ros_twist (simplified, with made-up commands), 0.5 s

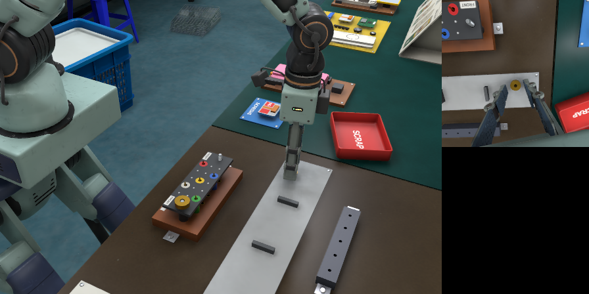R 481 212 42, 0 -1 -100, -24 97 -1, 41. Camera 684 -484 613, -37 71 -60, 88 47 0

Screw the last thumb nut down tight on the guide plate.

twist: {linear: {x: 0.000, y: 0.000, z: -0.015}, angular: {x: 0.00, y: 0.00, z: 0.00}}
gripper: {position: 0.001}
